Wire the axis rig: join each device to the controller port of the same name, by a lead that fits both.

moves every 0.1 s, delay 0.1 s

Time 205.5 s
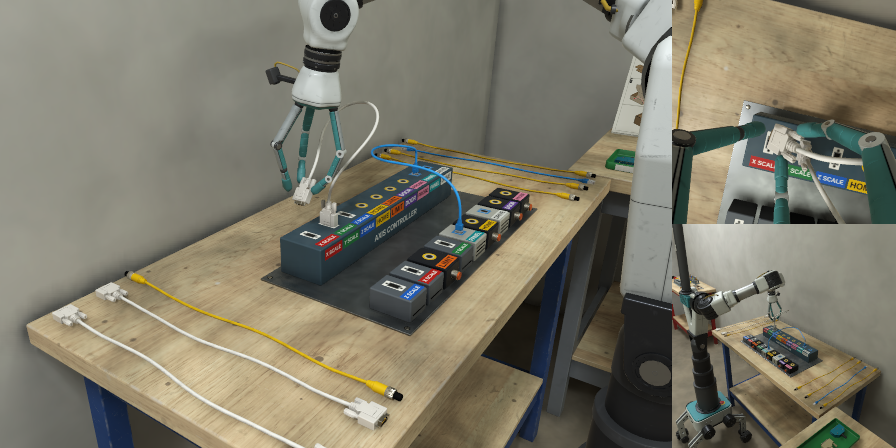C524 R489588499484599505578509562039t500470700i521511700m478509701e582490522

R574508490521494486500
R574508490521494487500e504488496
R575509490522494487500e500492496
R575509490522494488500e495492493
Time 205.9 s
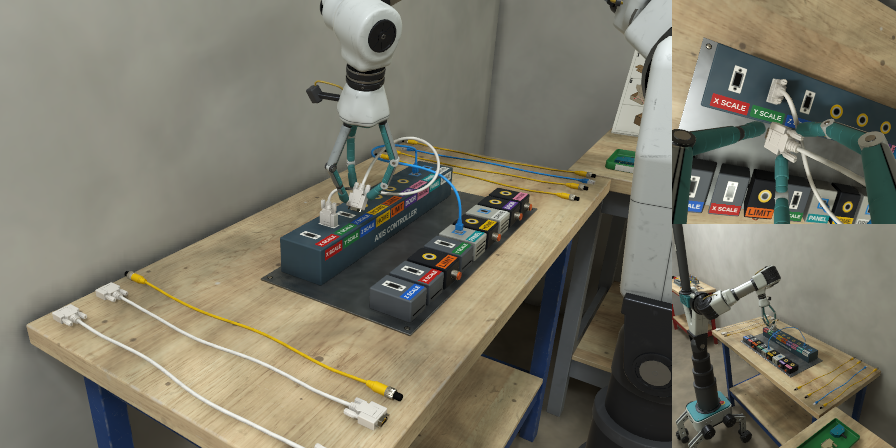C524 R516591498498596529572481567038t500470700i521510700m479509701e585484520

R574510490521493489500e489491488
R572512491521494490500e482492485
R563517492517494491500e480508493
R552523494513496493500e479520499
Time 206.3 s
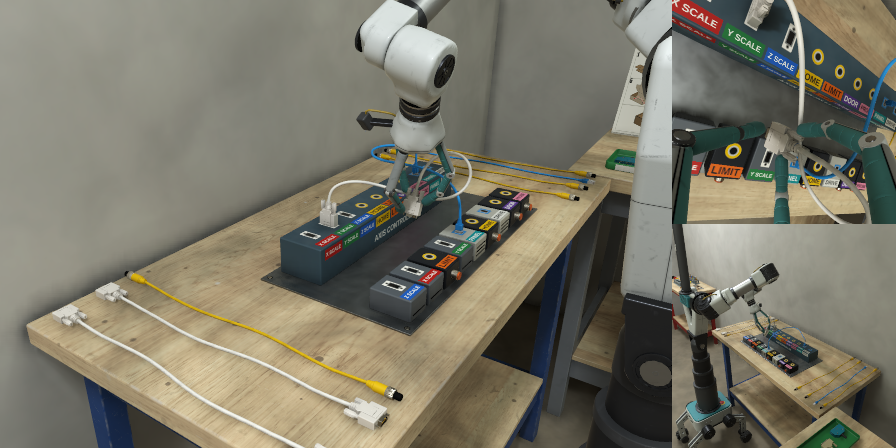C524 R540594497506586550564458564038t500470700i521511700m479509701e582481517

R535528496
R521528497504499498500
R511523497
R504516497501500499500
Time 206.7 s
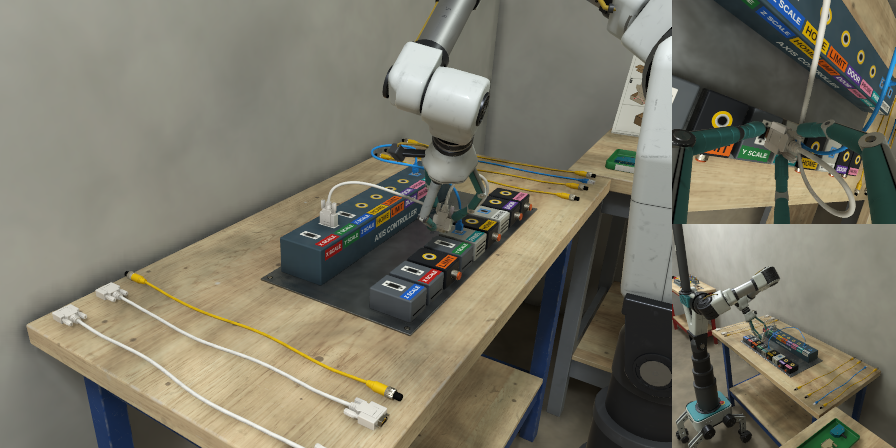C524 R551602496508581558560450562038t500470700i521511700m479509701e576487517

hold
hold
hold
hold
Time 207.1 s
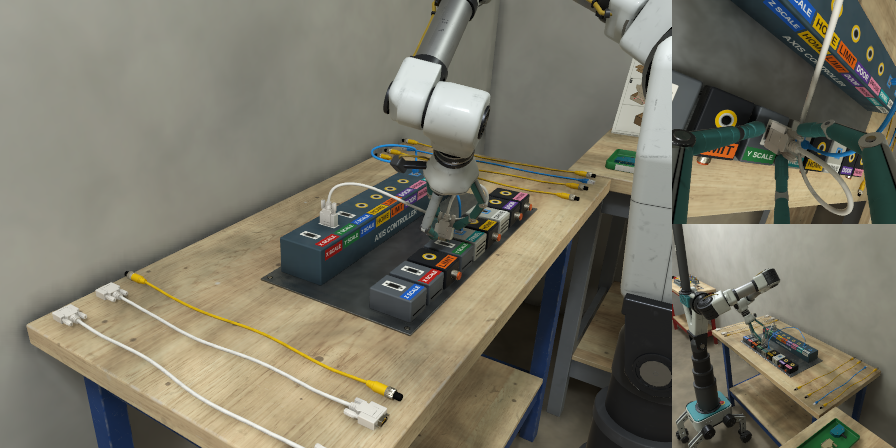C524 R552605496509581558560449562038t500470700i521511700m479509701e573490516

hold
hold
R500499499
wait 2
R499500499502501498500
R499501498505502496500
R498503497508504493500
R498503497510505491500
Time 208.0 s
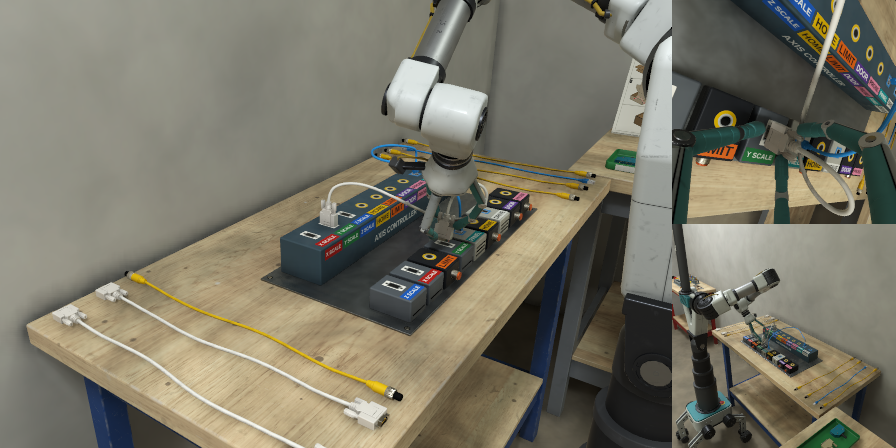C524 R551605496510580559559447561038t500470700i521511700m479509701e571490516

R498505497510505490500
R498505498509505491500
R499505498506503493500
R500504499504502496500
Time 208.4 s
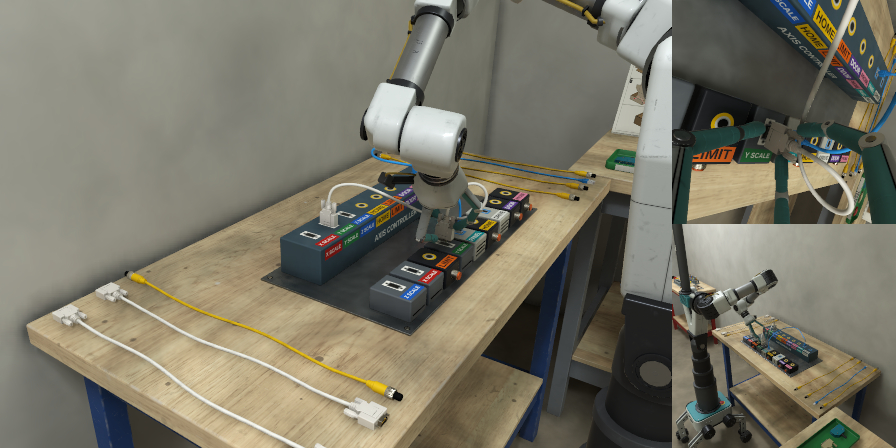C524 R551606496521572566557436552038t500470700i521511700m479509701e561495509

R501502499
hold
hold
hold
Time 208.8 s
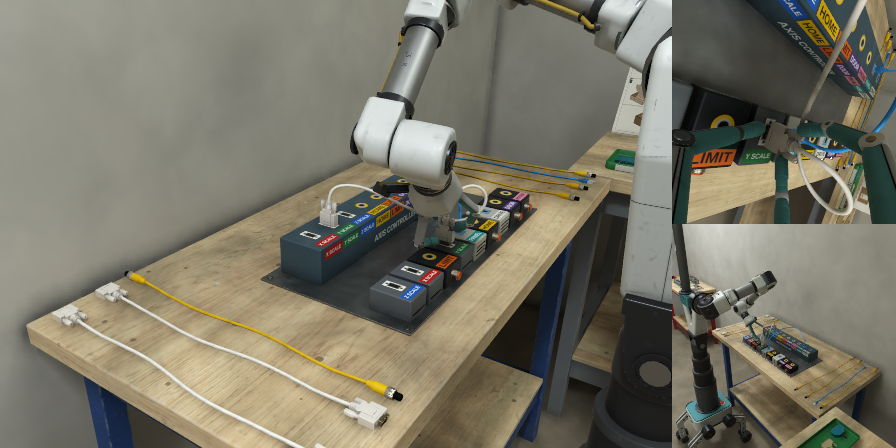C524 R552607496525569568555432549038t500470700i521511700m479509701e558497507

R500501498
R500503498
R500504498
R501503499
R501502499
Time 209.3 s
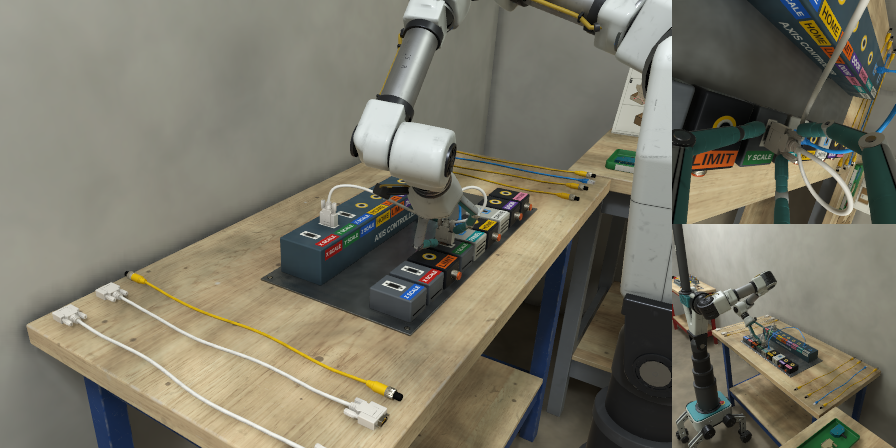C524 R552608496525569568555432548038t500470700i521511700m479509701e558498507

hold
hold
hold
R500499498
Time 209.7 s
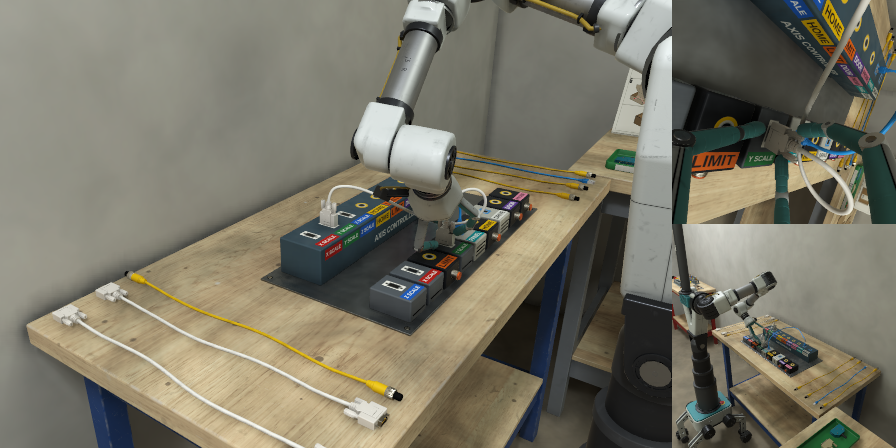C524 R552609497525569568555432548039t500470700i521511700m479509701e557498507

hold
Rt500501500i489494499m512496498
Ri478488492m524490492
hold
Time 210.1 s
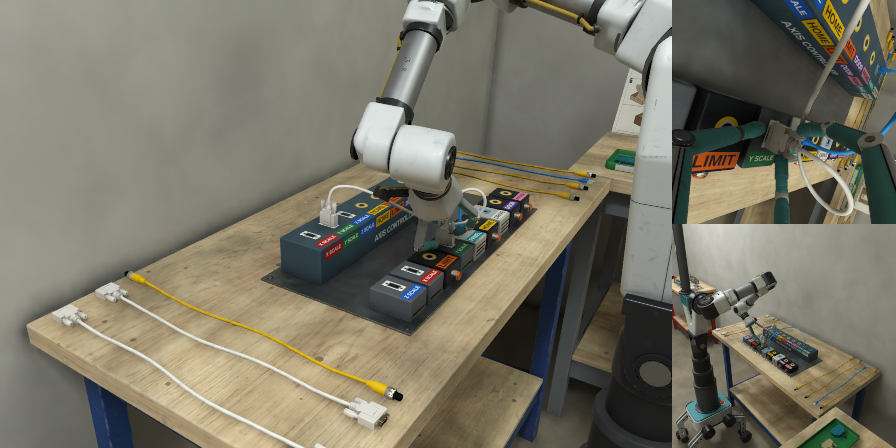C524 R552609496525569568555432548038t500470700i521510701m479509702e557498507

Ri478492492m522492492
Ri478495493m522493493
hold
hold
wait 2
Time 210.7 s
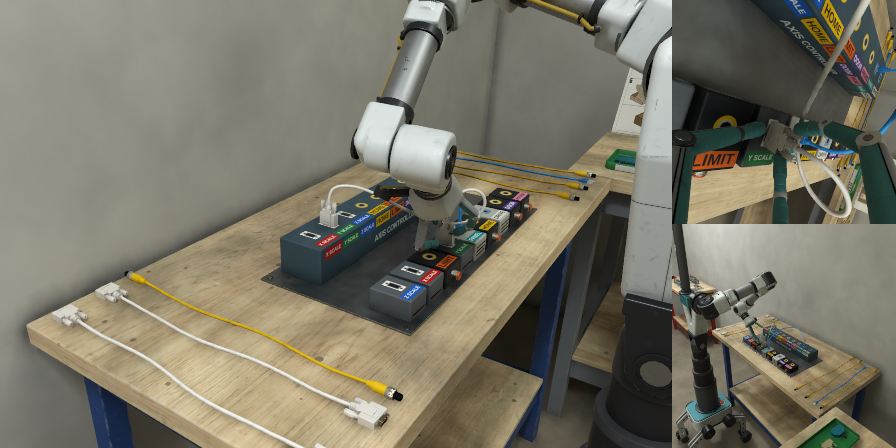C524 R552609496525569568555432548035t500471700i520507700m479507701e557498507

hold
R500500499
R501500500497499502500
R502499501493498505500
R503497502487496508500
R504496502483495511500e555492541
R504496502481494512500e568498549
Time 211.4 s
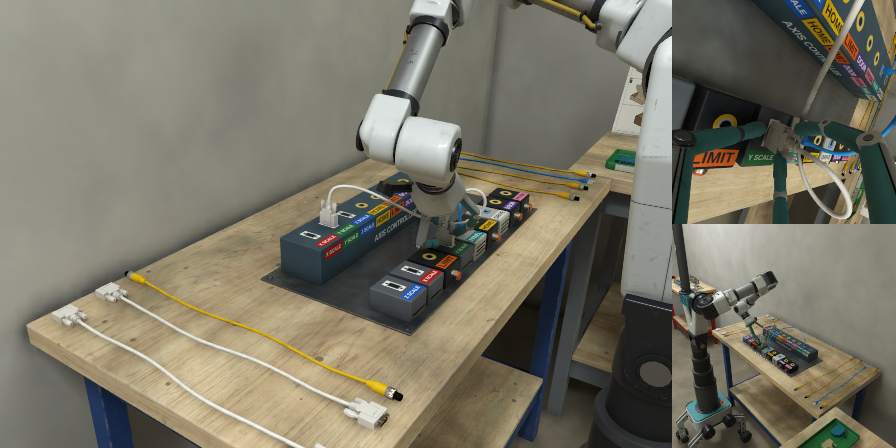C524 R552609497522573565556437553035t500471700i520508700m479506701e562496511

R504496503480494513500e576501548
R504497503480494514500e581503544
R504497503481494514500e584504539
R503499502483494514500e581515534
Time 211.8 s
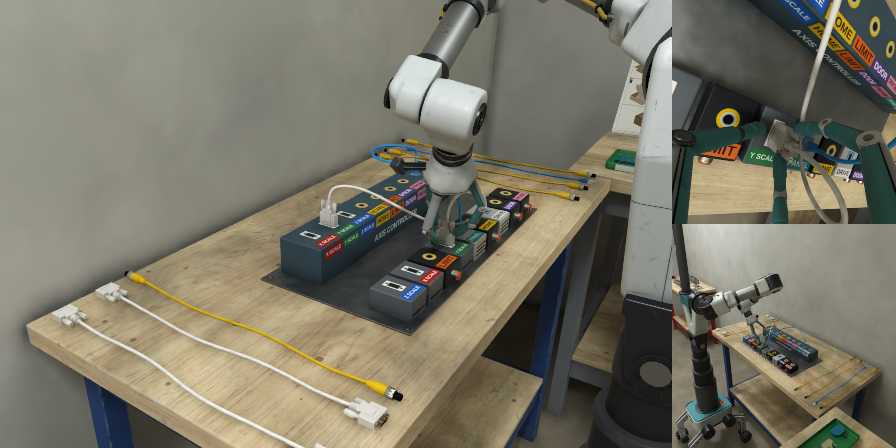C524 R552608497508587549560457568035t500471700i520507700m480506701e583495525

R502502501488496510500e563521527
R501506500492497507500
R500509499
R499510499
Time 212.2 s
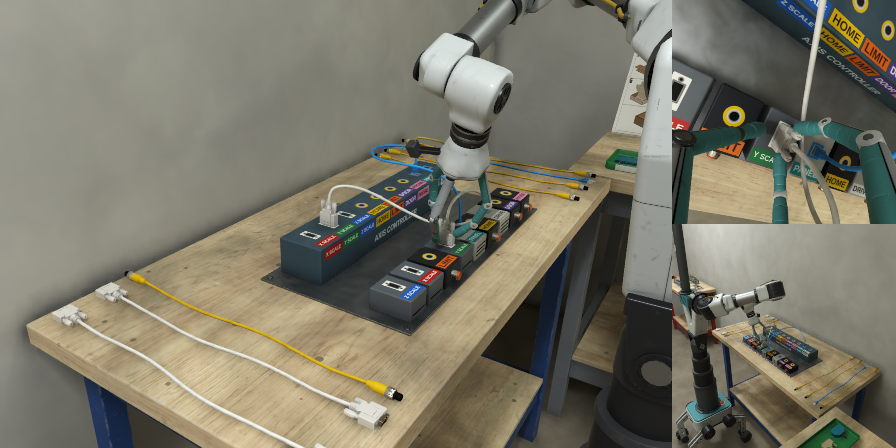C524 R553609497495593535560475576035t500471700i521506700m480506700e603499533

R498512499
R498512500
R499511500
hold
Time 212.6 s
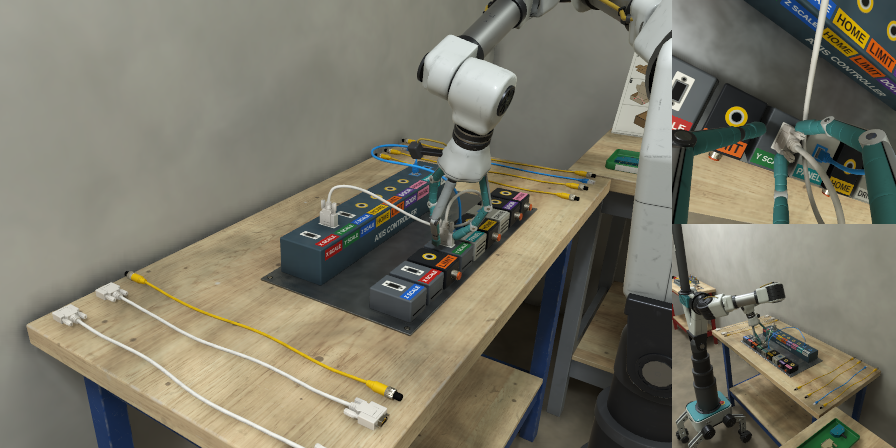C524 R552610496493594535560476576036t500471700i523508699m481506700e604501534

hold
hold
R499502499t500499500i504509500m492511500
R499500499t500493500i510514500m485516500
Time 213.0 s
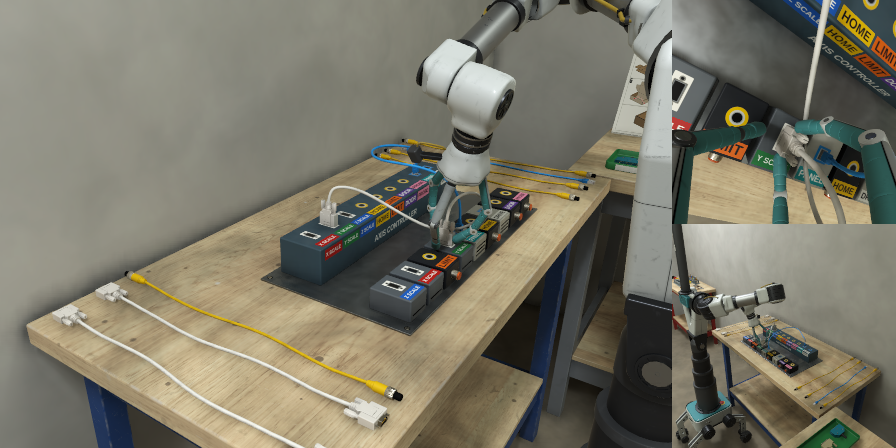C524 R553611496494594534560476577036t500471700i523507699m481506699e604502534

R500498499t500488500i517518499m478520499
R501492499t500485500i517512500m482512500
R501484499498500502500t500489500i509503500m492503500
R501477499496500503500t500495500i502499501m499498501
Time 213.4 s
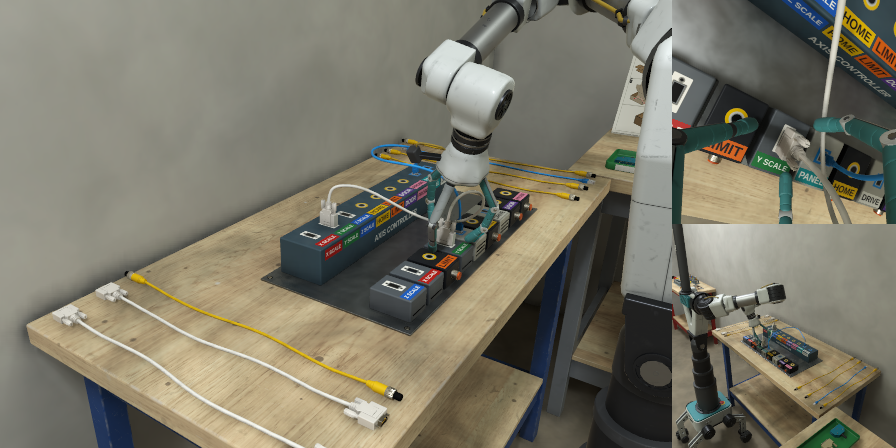C524 R552611497493594534560477577077t500458700i538525699m460525699e604502535

R502470499494496503500
R503465500493491502500i499499500
R504463500492482500500
R503461500492474498500m501500500
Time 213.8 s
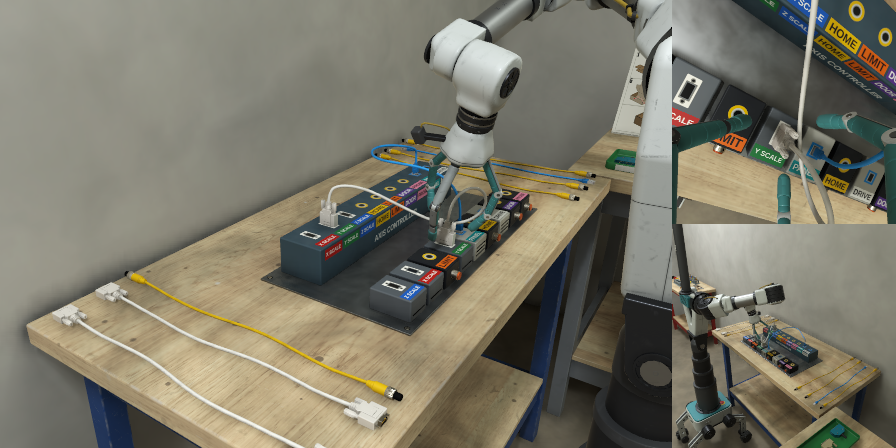C524 R553605497490595530559481579081t500453700i540524700m459524700e615500536

R503461500492468496500
R503461501492466495500
R503461501493465494500e542506498
R503461501493464494500e534504497
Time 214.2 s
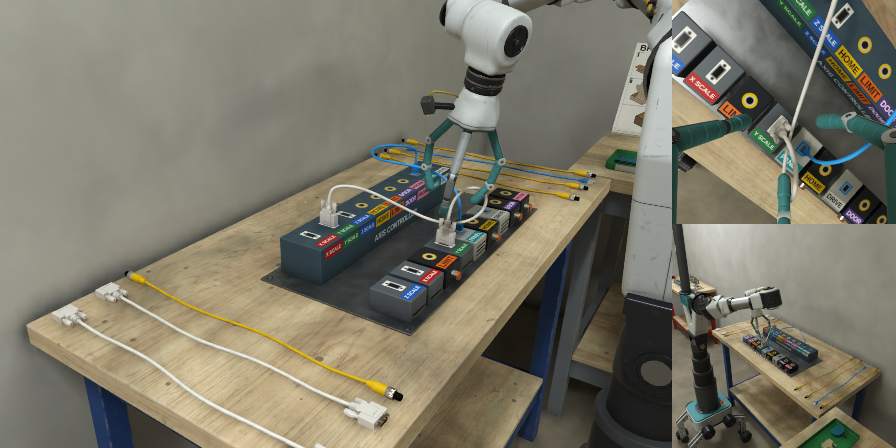C524 R553592496486598516531489594080t500453700i540523700m460524700e632501536

R502461501494464493500
R501461500494464493500
R501462501495464492500
R501462500496464492500
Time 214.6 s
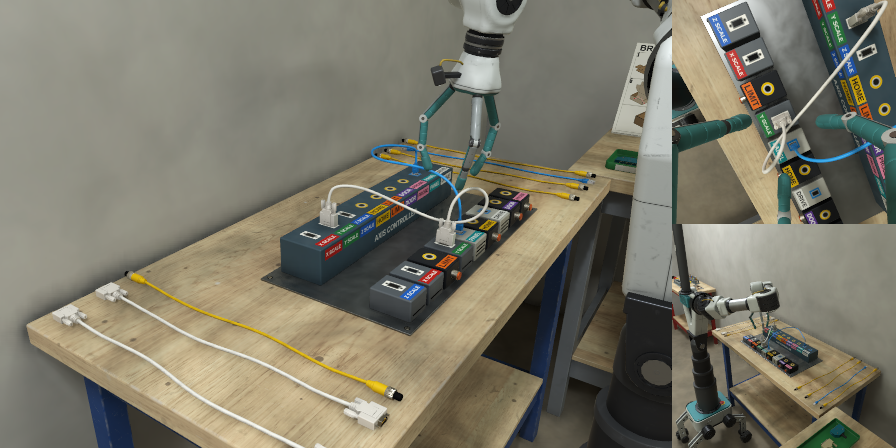C524 R554580496489599504493495600080t500453700i540523700m460524700e639501535

R501461500497464492500
R501460500498467492500e491486497
R500455500499474493500
R500450499500483495500
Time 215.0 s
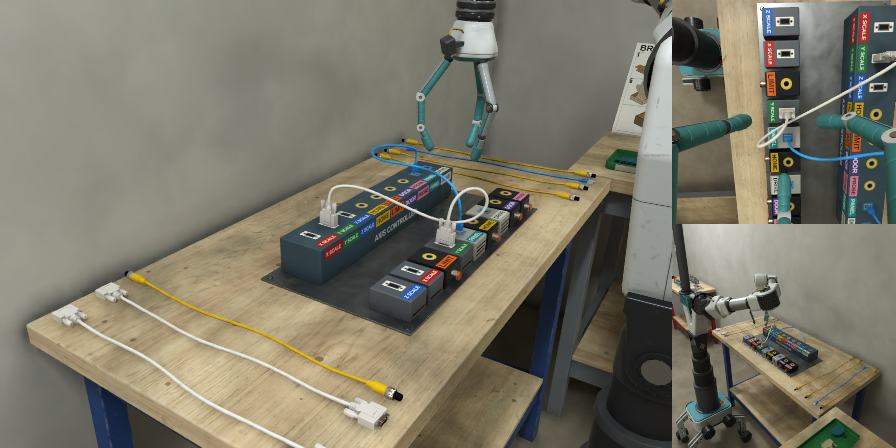C524 R555569496497600498456501590080t500453700i540523700m460524700e638498535

R500452498
R501458498500496499500
R501472499
hold
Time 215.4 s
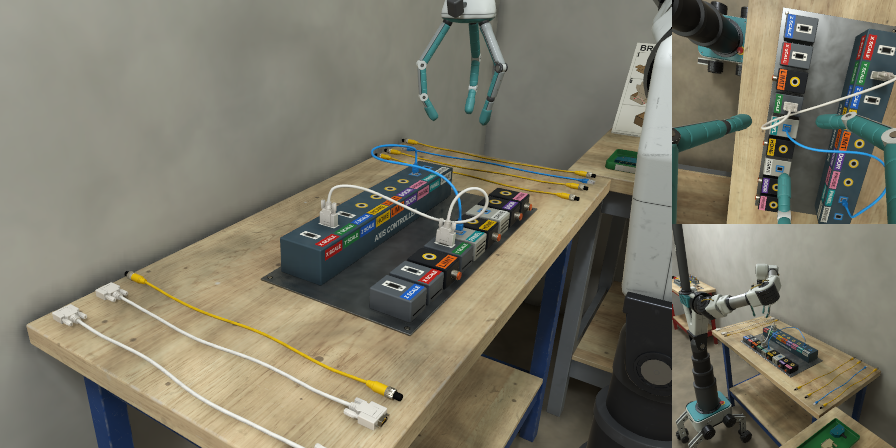C524 R555554497502600497443503582080t500453700i540523700m460524700e635492533

hold
hold
hold
R500502498500504500500t500503500i498498500m502498500
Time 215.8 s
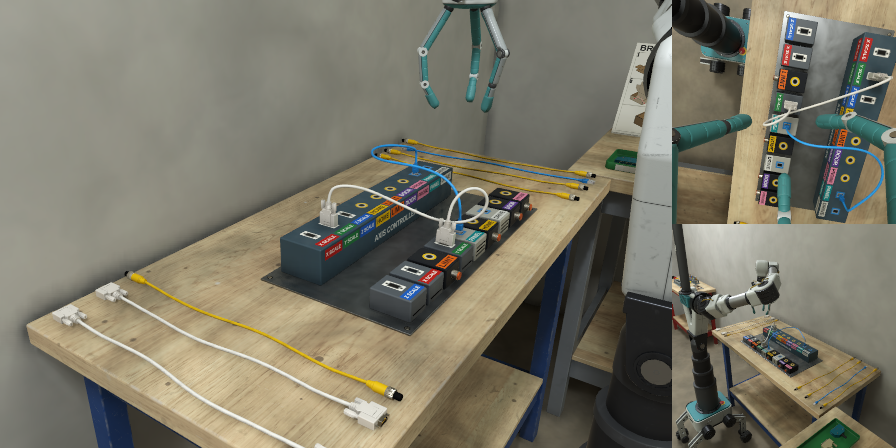C524 R556551497502600497443503582080t500453700i540523700m460524700e635491533

R500506498501509500500t500508500i493496500m507495500e505502500
R499513498501518500500t500512500i490494500m510494500e505502500
R498518498501526500500t500512500i490494500m511494500e506504501
R497523498501532501500t500505499i494496499m506497499e505505501
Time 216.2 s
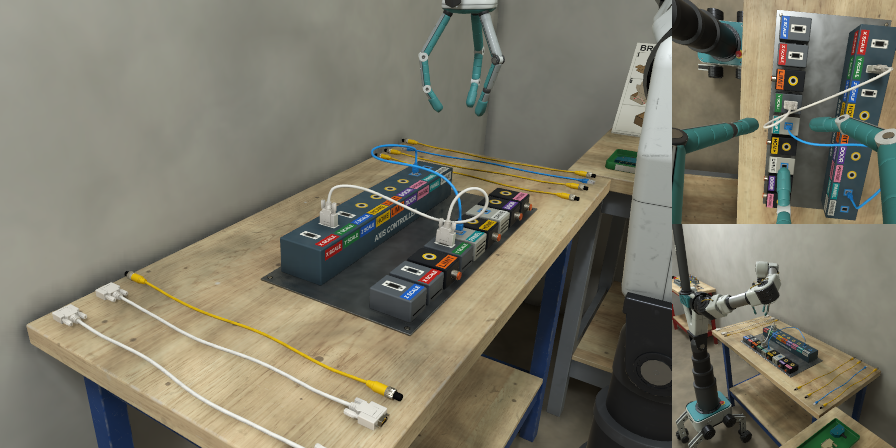C524 R555553497502600497453503588060t500464700i532518700m468518700e635491533

R497525499501535501500t500518495i477487493m523487493
R497527499501537501500t500503500i497499500m502499500
R498527499501537500500t500511498i488493497m513492497
R497527499501537500500t500493502i509505503m491505503
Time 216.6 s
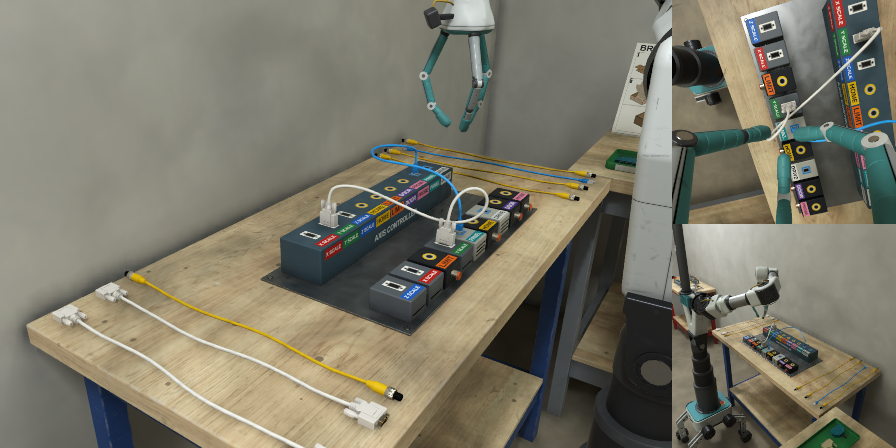C524 R554561497500600498488502599033t500475698i519511697m481511698e635492533

R497527499501537500500i507504502e501505502
R497527499501537500500t500493502e500503501
R497527499501537500500
R497528499501536500500
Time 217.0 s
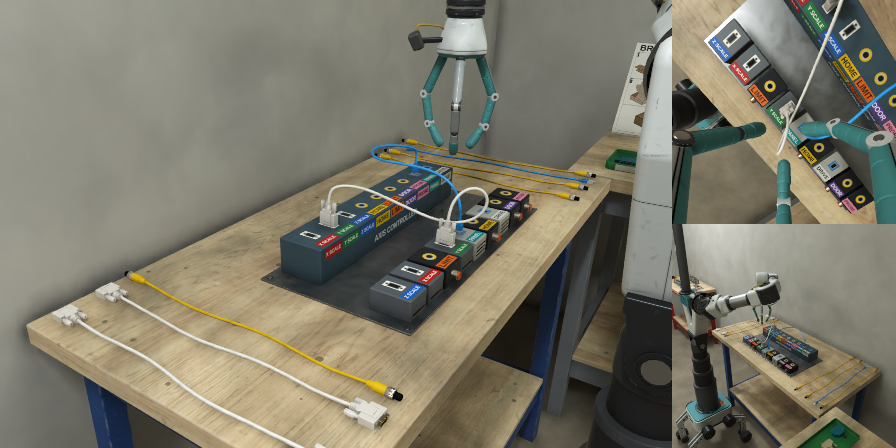C524 R553570497500600499528501596045t500471699i525514699m475514699e634493533

R497531499501533500500
R498538499501526500500e495517506
R499544499501518500500e495524508
R500549499e494526508
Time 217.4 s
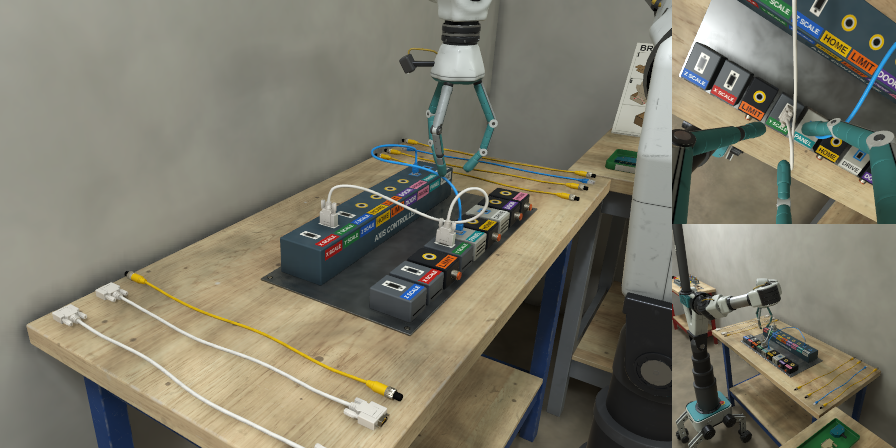C524 R552581498500600500558500581045t500471699i525514699m475514699e632495534

R500549499e495522507
R500544498
R500537498
R501528498
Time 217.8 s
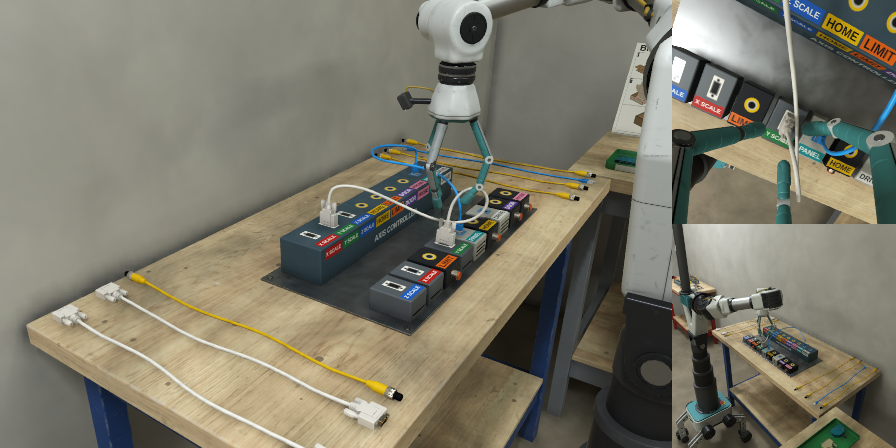C524 R552596498500600500563500578045t500471699i525514699m475514699e629501536

R501519499e501514503
R501510499e505512503
R500504499
hold
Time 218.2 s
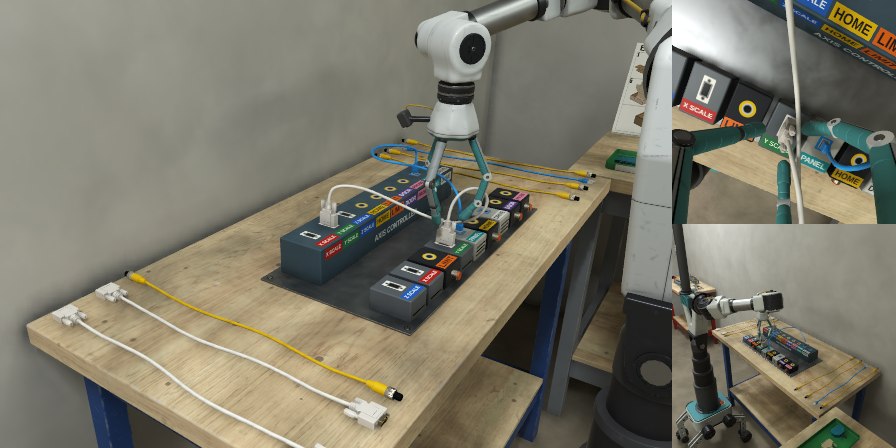C524 R552602498500600500563500578045t500471699i525514699m475514699e627505537

hold
hold
R501499498t500503500i498499500m502499500
R502499498t500508500i493496500m507496500
Rt500512500i490494500m510494500
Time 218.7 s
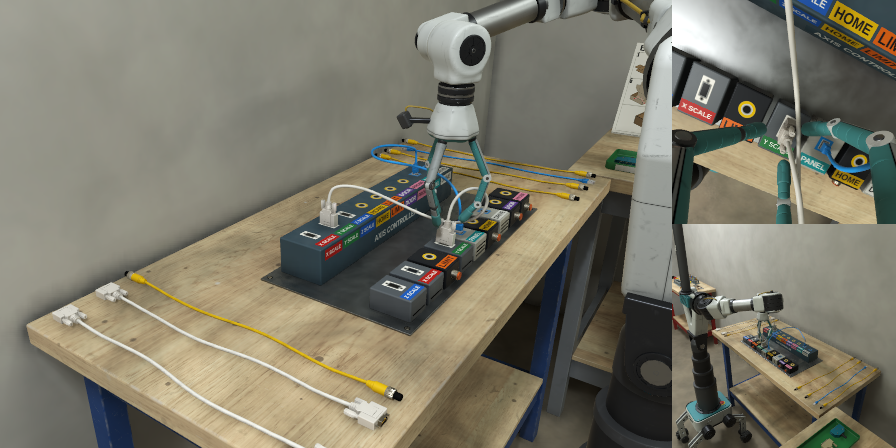C524 R552602498500600500563500578042t500473699i524514699m476514699e628506538

R502498498t500512500i490494500m510494500
Rt500512500i490494500m510494500
Rt500505498i494497498m506497498
Rt500517494i478488491m522488491
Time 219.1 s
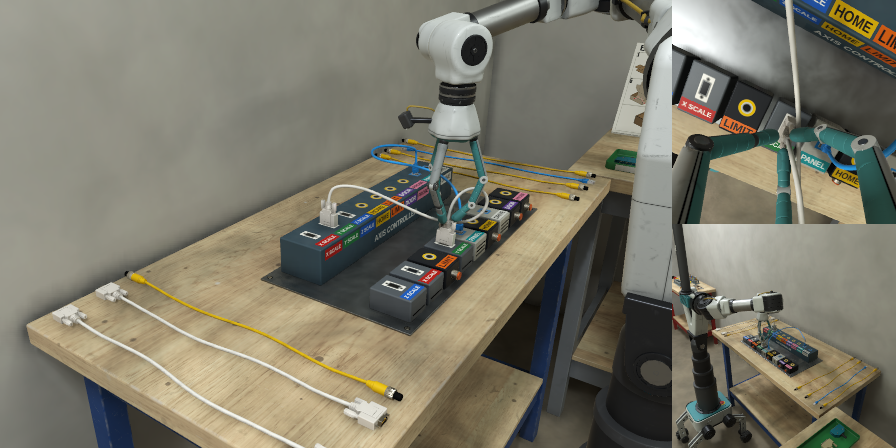C524 R553602498500600500563500578011t500489699i511506699m489506699e628506538

Rt500501501i498499501m502499501
Rt500508497i487494495m513494495
Rt500496502i503503502m497503502
Ri501502501m499502501
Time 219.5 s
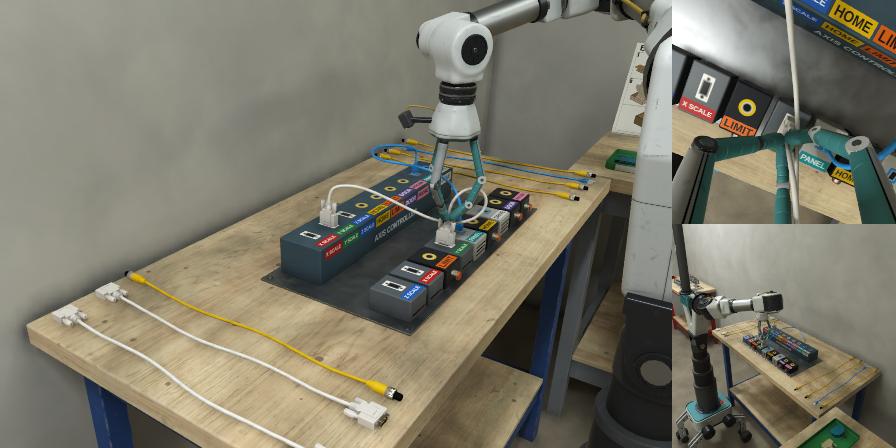C524 R553602498500600500563500578000t500495697i507503698m493503698e628506538

Ri501502502
Ri500501501
hold
R500500498i499500500
R499501498
R499503498
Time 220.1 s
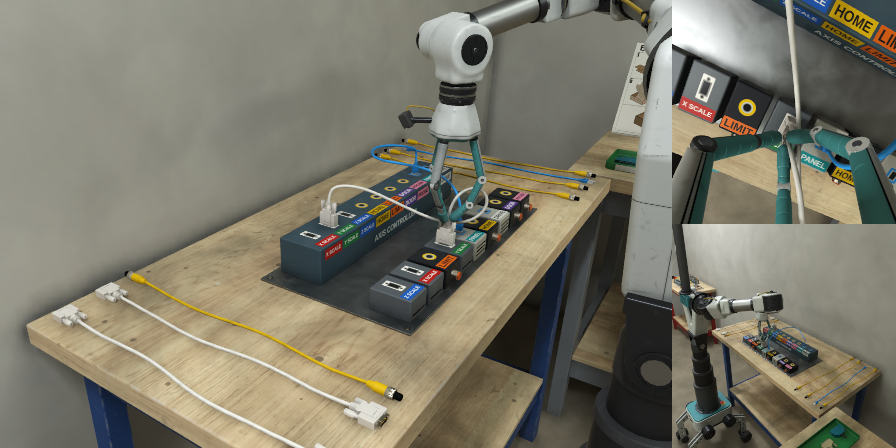C524 R553602497500600500563500578006t500491699i508505700m491505699e628506538

R498505498
R498506499i499500499
R499508499
R500510499
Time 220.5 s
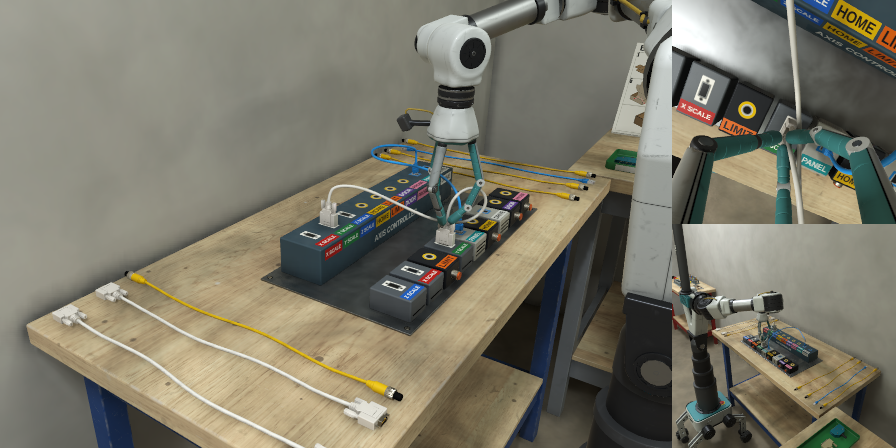C524 R552604497500600500563500578006t500491699i508504699m491505699e627506538

R500512499
R500514499
R500515499i500501502m501501502
hold
